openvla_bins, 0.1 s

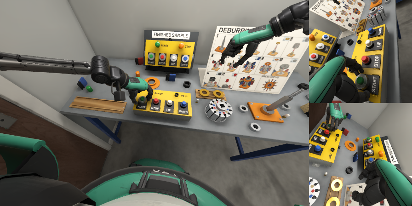R 311 -166 426, 1 57 82, -87 -40 28, 19, tips 15 23 124, 15 71 126, 6 43 74, -10 40 66, -21 40 59. L -58 -16 484, 1 58 82, -88 39 -27, 45, tips 15 -16 124, 24 -77 125, 7 -76 125, -10 -40 66, -21 -39 59. Base. Head 9 49. Camera 462, -2 -57 -82

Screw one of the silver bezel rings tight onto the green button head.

128 128 128 128 128 128 51 128 128 128 128 128 128 128 128 128 128 128 128 128 128 128 128 128 128 127 111 104 120 128 128 128 128 128 128 128 128 128 128 128 128 128 128 128 128 128 128 128 128
